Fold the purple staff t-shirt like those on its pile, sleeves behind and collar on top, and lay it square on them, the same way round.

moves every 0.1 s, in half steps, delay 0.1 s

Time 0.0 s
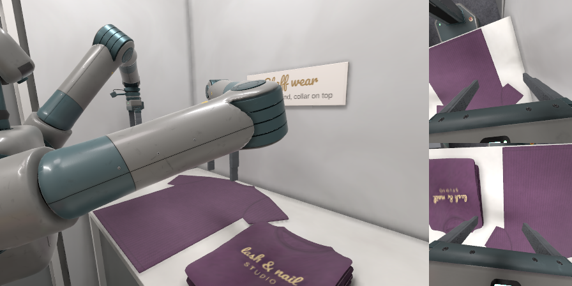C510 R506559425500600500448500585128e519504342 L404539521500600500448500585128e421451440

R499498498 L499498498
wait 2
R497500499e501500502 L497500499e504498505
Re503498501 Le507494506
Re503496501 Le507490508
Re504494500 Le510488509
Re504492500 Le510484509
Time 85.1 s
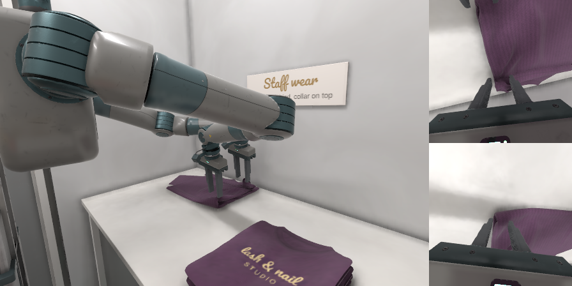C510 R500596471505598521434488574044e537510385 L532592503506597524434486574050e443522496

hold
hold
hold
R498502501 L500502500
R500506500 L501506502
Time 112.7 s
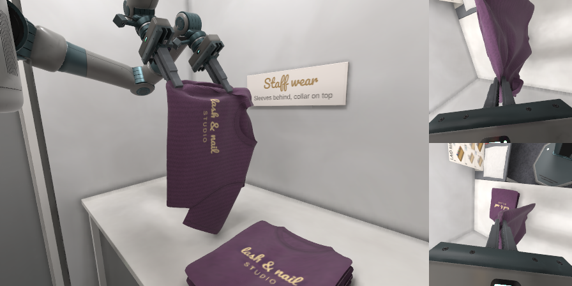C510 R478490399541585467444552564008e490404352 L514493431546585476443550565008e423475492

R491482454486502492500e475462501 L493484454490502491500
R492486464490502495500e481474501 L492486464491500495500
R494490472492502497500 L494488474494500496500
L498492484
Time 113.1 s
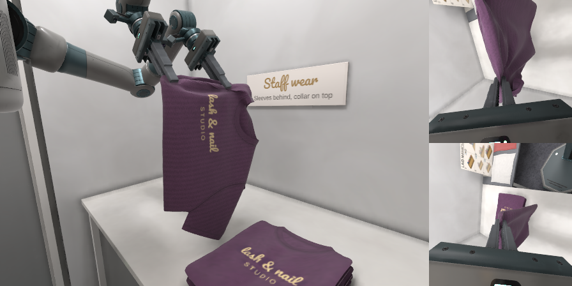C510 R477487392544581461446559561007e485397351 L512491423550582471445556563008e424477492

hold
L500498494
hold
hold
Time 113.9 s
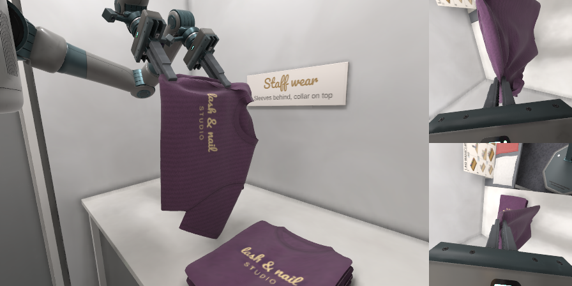C510 R477487390544580459447560560007e485396351 L512490421550581469446557562008e424478491

hold
R498498494 L500496494
hold
hold
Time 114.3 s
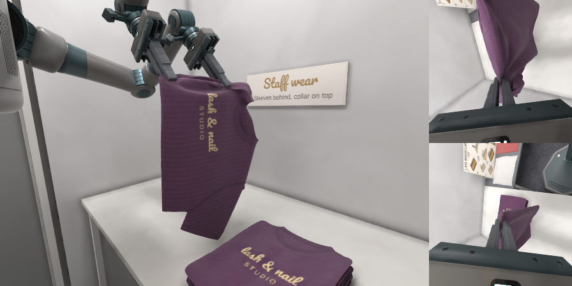C510 R477487390544580459447560560007e485396351 L512490421550581469446557562008e424478491

hold
hold
hold
hold
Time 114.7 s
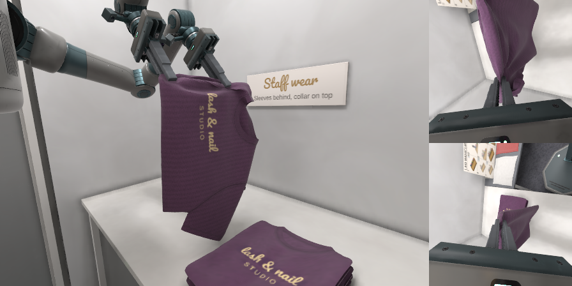C510 R477487390544580459447560560007e485396351 L512490421550581469446557562008e424478491

hold
hold
hold
hold
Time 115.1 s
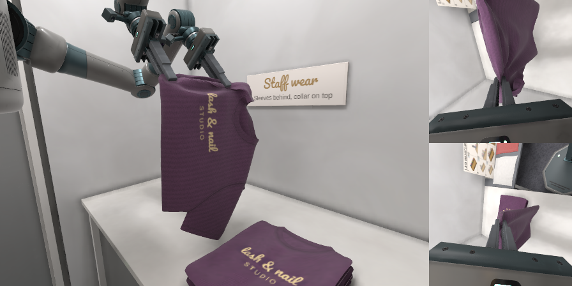C510 R477487390544580459447560560007e485396351 L512490421550581469446557562008e424478491

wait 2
R503498490 L503498492
R508500486499500498500 L508500486
R515502477 L515500477497500499500
R520504469 L521502470
R528506461501498497500 L528504463
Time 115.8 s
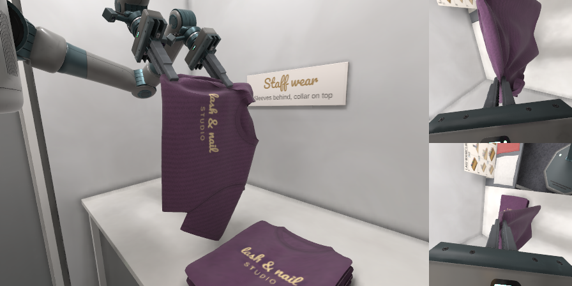C510 R478487388545579459448561560007e486396350 L514490419550581469446558561008e426478490

R532508455 L534508455497500497500
R536510449 L536510449
R537514447499500498500 L538514449497500497500
R538516449e529506459 L538516449497500497500
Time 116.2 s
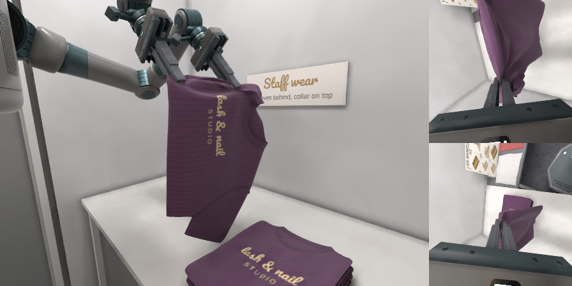C510 R484489381546579460447561560007e490396344 L519492412551580467446559561008e431479486

R538518449499498498500 L539518450497500497500
R537520451 L537520451497500497500
R535520452501498497500 L537522451497500497500
R535522452 L535522452497500497500
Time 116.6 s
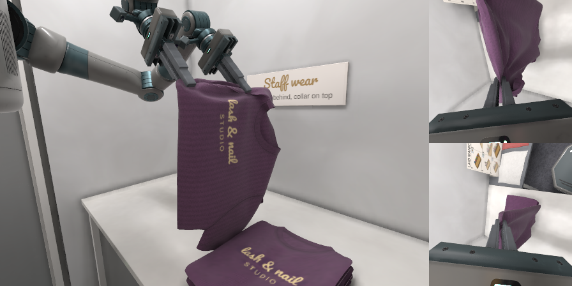C510 R490492373547579461447561559007e494397337 L526496405551579466447560560008e436482480

R536524454500500496500 L536522454497500497500
R534526455 L534524455497500497500e524514467
R533530457499498496500 L533528457496500495500
R529534459 L531534460
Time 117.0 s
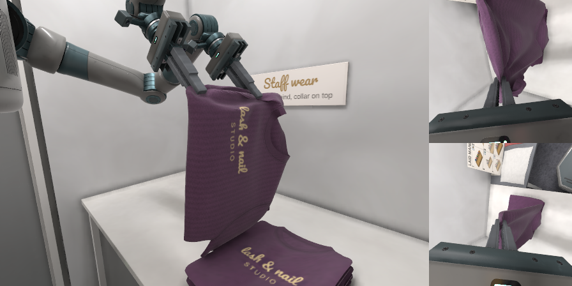C510 R496496366549578461448562559007e498399330 L532500397552578465448562559008e441484474

R528538461499498496500e521524477 L528538463496500495500
R528542463e522526479 L528542463496500495500
R528546463499498496500e521528481 L527546464496500495500
R528546463 L527546464496500495500
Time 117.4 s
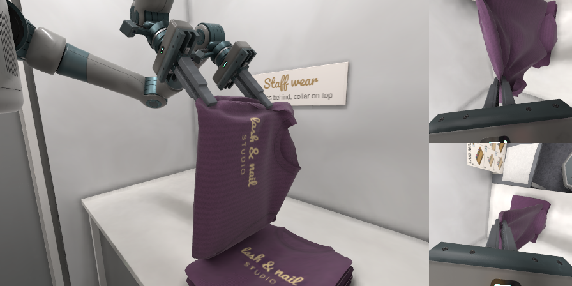C510 R502503360550577461449563559007e502402326 L537507391553576463449564557008e443488469

R527546464499498496500 L528546463496500495500
R527544464 L528542463496500495500
R528542463500498496500 L530540462496500495500
R531538460 L530538460496500495500
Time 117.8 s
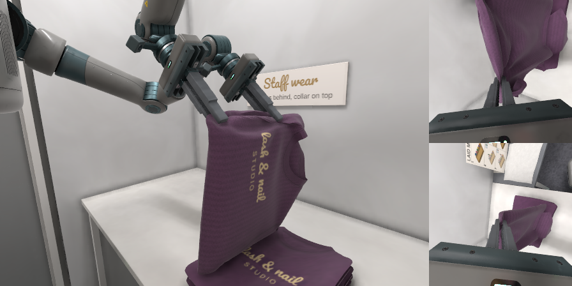C510 R507511354552576461449564558007e505407323 L542514385555574461450566556008e444493464

R533536457499500496500 L531534460496500495500
R533532457497500497500 L533532457496500495500
R534530456496500495500 L535530458496498495500
R535530458 L534528456496498495500
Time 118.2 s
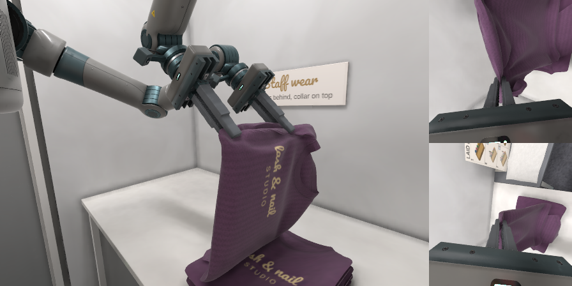C510 R512517348553575461450565557007e508412318 L548521379556572459452568555008e446497457

R535528458499498496500e521536455 L537526458496500495500
R536526456499498496500e525546443 L536526456496500495500
R536526454499498496500e523546444 L536526456496500495500
R537526453496500495500e519540450 L536526456496500495500
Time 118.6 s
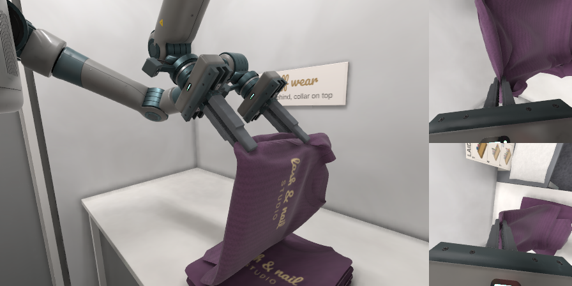C510 R519522341555574461451567556007e512417311 L554526372557570458453570553008e449500450

R538524455496500495500e516542448 L536524454496500495500
R536524456496500495500e517548440 L536522456496498495500
R536522456498498494500e513542441 L536520456495498493500
R536522456498498494500e510534449 L536520456495498493500
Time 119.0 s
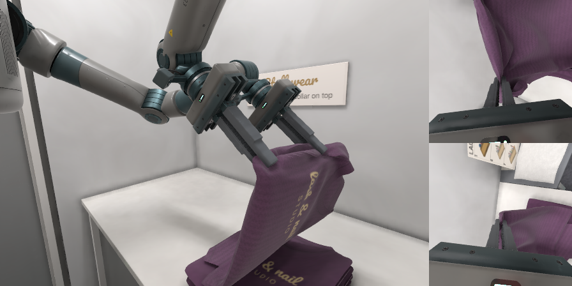C510 R525527333556572459452569555007e514424302 L561530364559568457454572552008e452501442

R536522456498498494500e509536445 L536520456495498493500
R536520456496500495500e508544443 L536518456495498493500
R534518456e505540442 L535516458
R532514462496500495500 L531514464496498495500
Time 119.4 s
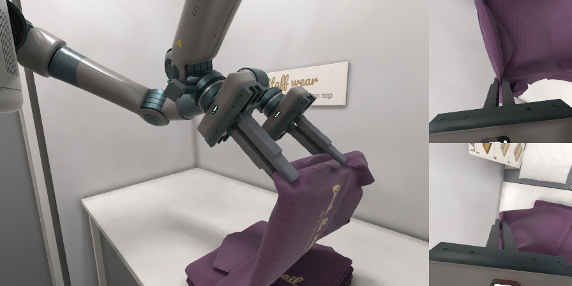C510 R532531326558570459453570554007e516430292 L567534357561565456456575550008e454502433

R526512468 L524512469
R517508478 L517508478498500494500
R511504485e501518474 L511504485
R505500491499498498500 L505500491499500496500
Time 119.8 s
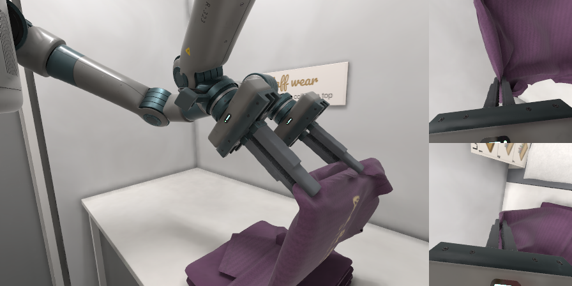C510 R537533320560569458454572553007e516434286 L572537351563564455457576549008e456502426

hold
hold
hold
R496498501
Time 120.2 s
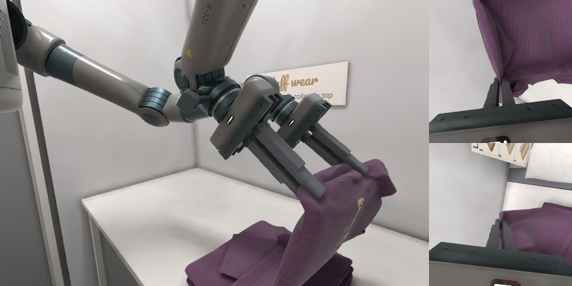C510 R537533319560568459454572552007e516436283 L573537350563563455458577548008e457502424

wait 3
R495496504 L495494504
R496496506
hold
L495496504
hold
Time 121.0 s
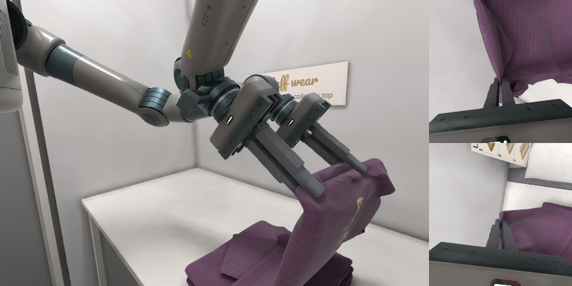C510 R537533320560568459454572552007e516436283 L573537351563563455458577548008e456502425

hold
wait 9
R497498499 L497496499
R499498496 L500496494
R499498492497500499500 L502496488497500499500
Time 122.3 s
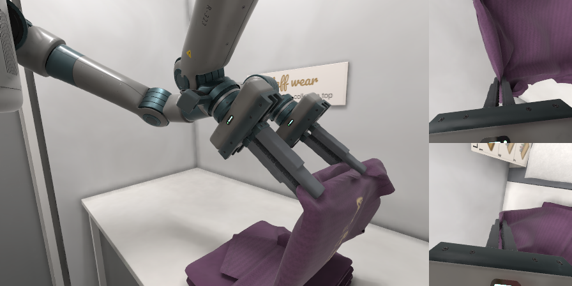C510 R537533320560568459454572552007e516436283 L572537351563563455458577548008e456502425

R501498487497500497500 L504498483
R502498482 L507498480497500497500
R505498479497502497500 L509498475497500497500
R506498476496502495500 L512498471496500495500
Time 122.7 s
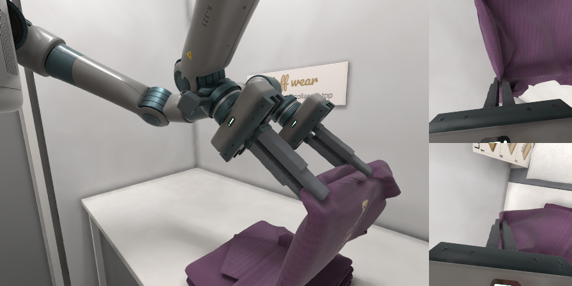C510 R538534318561567458455573551007e516436282 L574537348563562454458577547008e457501422

R506498476 L514500469496498495500
R506498476494500496500 L514500469496498495500e512488465
R506498476494500496500 L512500470496500495500
R505498479 L511498474496500495500
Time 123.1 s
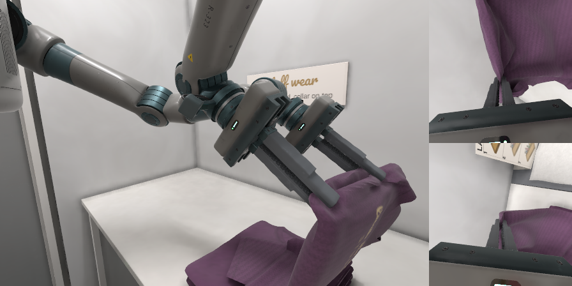C510 R540534313562565456456575550007e516436280 L577538343565560453459579546008e458501417

R503498481497500497500 L509496479
R501498487 L505496485
R501498491 L502496488
R498498494497500499500 L500496494497500499500
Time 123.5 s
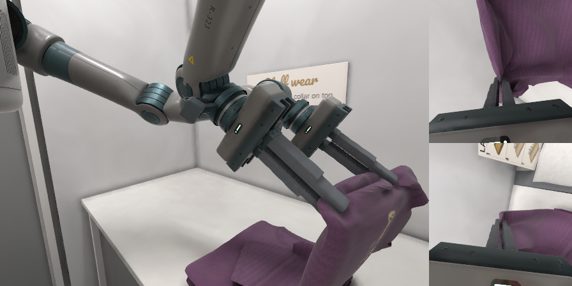C510 R541534310563564455457576549007e516436279 L579538339565559452461580545008e459499413

hold
hold
hold
hold
hold
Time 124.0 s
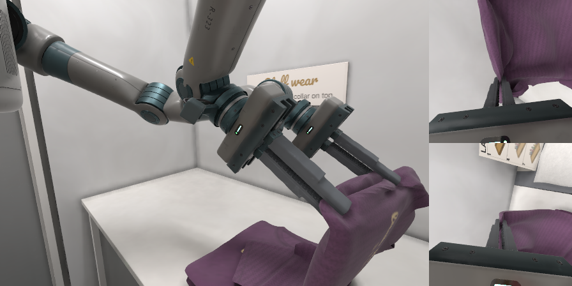C510 R541534310563563455458577548007e516436278 L579538338565558451461581544008e460499412

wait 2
R493498505 L491498506501498497500
R489498511500502500500 L487498511
R481500518503502501500 L481500518502498499500
R475502525 L475500525502498499500
R467506532503500503500 L467502532504496500500
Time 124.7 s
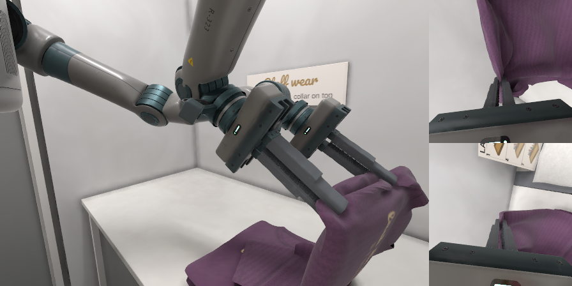C510 R540534311562564455458576549007e516437280 L578538340566558453461581544008e459501414

R461508539503500503500 L460506539506496500500
R458510542504500505500 L457510543506496500500
R457512545504500505500 L456512547506496500500
R458514547506500504500 L456514547506494500500
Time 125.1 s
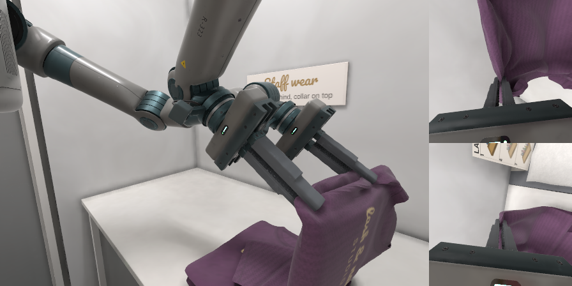C510 R535536317561566456456574550007e517439284 L573539345567560456460579546008e455505421

R457518545 L455514545506494500500e476522544
R458520542503500503500 L457516545506494500500
R458522542 L457518545506494498500
R461524543 L457522545
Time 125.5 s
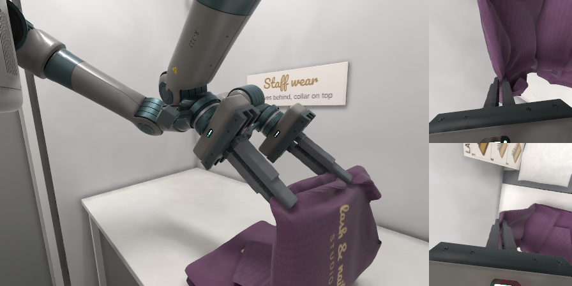C510 R529539324560568458455572552007e517442291 L566542353568562460458577548008e451510429

R460528541501500502500 L459524544502494495500
R462530541503500501500 L459526544502494495500
R460532541 L460528541502494495500
R461534539503500501500 L460530541503494497500
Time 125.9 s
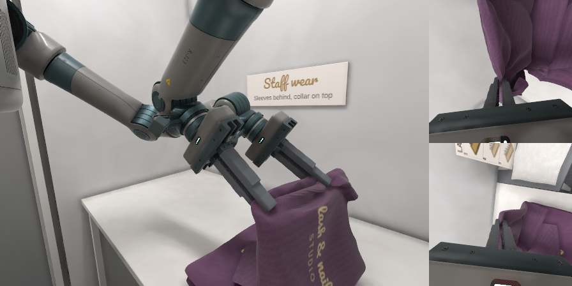C510 R523544331559569458454571553007e518447300 L560546360570561464458577548008e444516435

R461536539 L462532541503494497500
R463536538501500502500 L462532541503494497500e463526532
R463536538501500502500 L462534541503494497500e462524530
R465534537 L464534540502496495500e462524530
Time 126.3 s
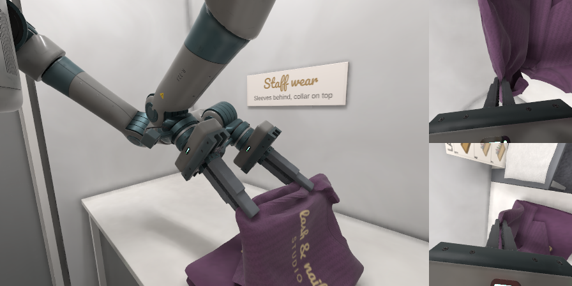C510 R517550337559570459453570554007e517454308 L554552367572561467458577548008e437521440

R465534537 L464534540e459524527
R464536535 L465534537500498496500e458524525
R466538535 L465536537499498496500
R466538535 L466538535499498496500
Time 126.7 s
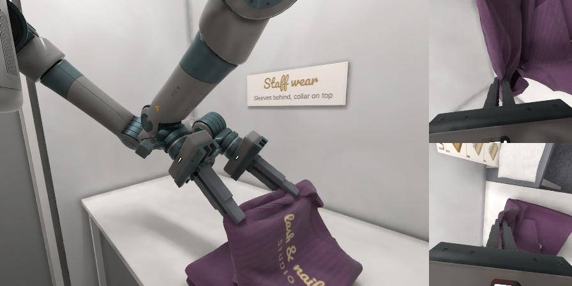C510 R512556343558570459453570554007e515460316 L548557373574560469458577548008e430525445

R468540534 L467538537499498496500
R467540532 L468538534499498496500
R469538531 L469538531
R472534526 L474534527499498496500
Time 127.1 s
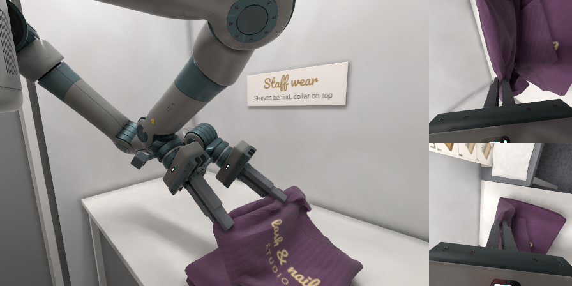C510 R507563349558570459453570554007e513467323 L543564379575558469459578547008e423529449

R476528522 L477530524
R482522515 L483522517
R487516511 L487516511501498497500
hold
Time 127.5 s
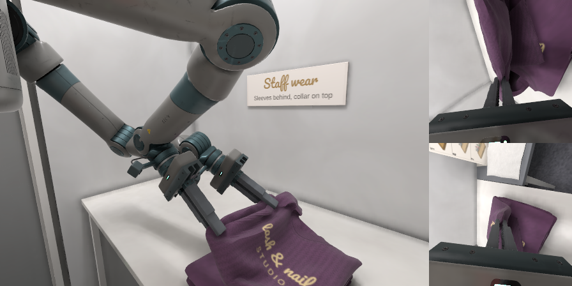C510 R503568353558570459453570554007e510473328 L539570383576557469460579546008e417532451

hold
hold
hold
hold
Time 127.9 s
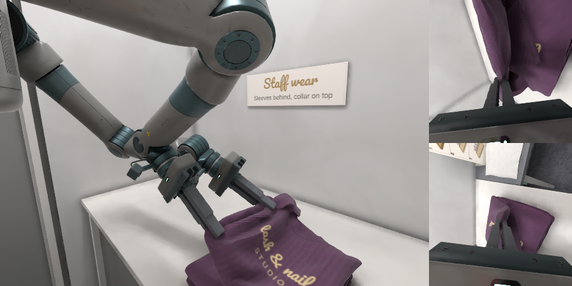C510 R503569354558570459453570554007e509474329 L538571384577557470460579546008e415533451

hold
R499498496 L499498498
L501498497
hold
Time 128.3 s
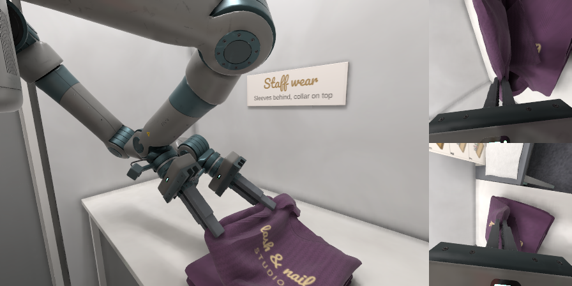C510 R503569354558570459453570554007e510474329 L538571384577557470460579546008e415533451

hold
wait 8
R494502502 L496500501
R491506506 L493504505498502501500
R487510510 L487510511
